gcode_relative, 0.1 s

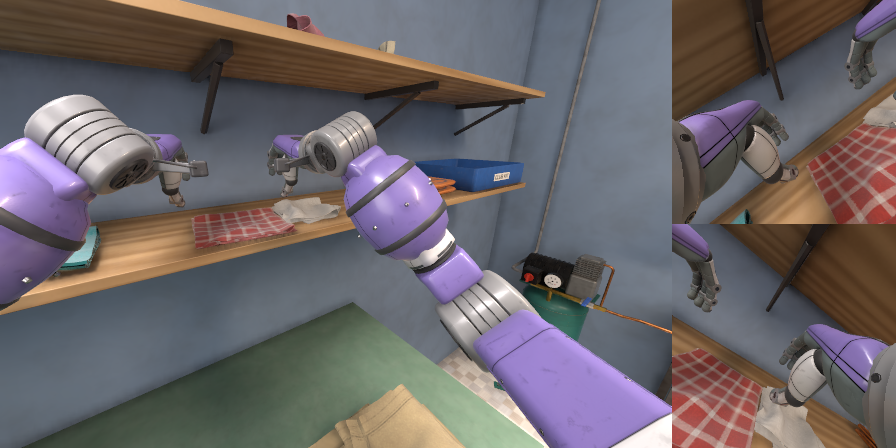R 645 -112 594, 66 14 -74, 72 17 67, 42, tips 15 19 124, 21 75 126, 4 75 125, -13 76 122. L 626 65 595, 67 -3 -74, -74 4 -67, 42, tips 15 -18 124, 21 -75 125, 3 -75 125, -12 -76 121. Base. Head -20 18. Camera 93 -32 678, 89 -33 -31, -34 -94 0

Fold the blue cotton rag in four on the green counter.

T1 G91 G1 X-18.5 Y-4.3 Z-0.2 A-0.1 B-0.2 C0.1 S46.7
T1 M100 (thumb) -0.2 -0.9 0.0
T1 M100 (index) 0.0 0.9 0.0
T1 M100 (middle) 0.0 0.9 0.0
T1 M100 (ring) 0.0 0.9 0.0
T2 G91 G1 X-16.7 Y4.5 Z-0.6 A-0.3 B-0.3 C-0.9 S46.8
T2 M100 (thumb) -0.2 0.9 0.0
T2 M100 (index) 0.0 -1.4 0.0
T2 M100 (middle) 0.5 -1.2 0.0
T2 M100 (ring) 0.0 -1.9 0.0
